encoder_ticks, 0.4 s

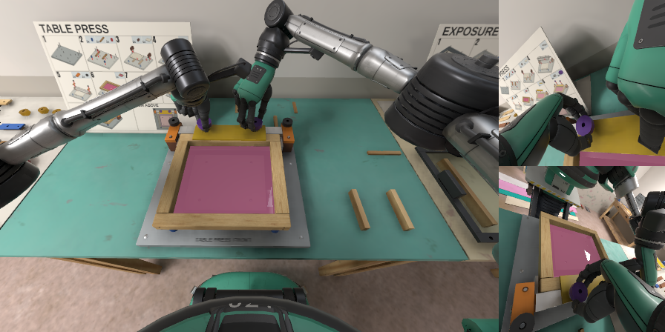R joints 93 11 -83 50 118 -99 -100, 529 -16 106, 0 0 -100, -79 62 0, 29, tips 14 25 124, 24 70 125, 5 69 125, -10 40 63, -21 40 57. L joints 74 39 -67 113 37 -102 83, 527 126 103, 0 0 -100, -92 -39 -1, 31, tips 15 -25 124, 24 -71 125, 6 -70 125, -10 -40 62, -21 -40 56. Torso joints 223. Base. Head 0 46. Camera 143 1 442, 57 0 -82, 0 -100 0
3110,2174,1108,2613,3395,917,909,29,14,25,124,24,70,125,5,69,125,-10,40,63,-21,40,57,2888,2494,1291,3338,2465,888,2990,31,15,-25,124,24,-71,125,6,-70,125,-10,-40,62,-21,-40,56,223,0,0,2048,2049,2575

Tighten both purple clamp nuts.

3094,2402,1102,2966,3321,1274,1460,15,17,46,118,22,58,122,6,58,121,-10,40,59,-21,41,54,2877,2641,1321,3349,2690,1240,2458,16,17,-46,118,22,-58,122,5,-60,122,-10,-40,58,-21,-41,53,223,0,0,2048,2049,2574
